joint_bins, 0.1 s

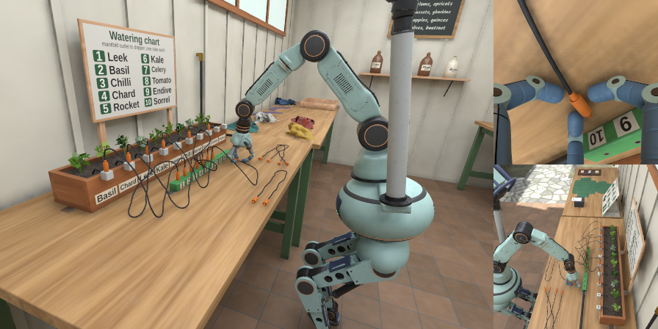R joints -3 26 104 -11 34 -3, 495 4 0, 12 -9 -99, 96 26 9, 29, tips 0 -22 131, 20 11 132, -20 11 133. Torso joints 186. Base. Camera 59 1074 418, 32 -88 -35, -93 -36 6

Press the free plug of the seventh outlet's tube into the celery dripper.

128 128 128 128 128 128 53 128 128 128 128 128 128 128 128 128 128 128 128 128
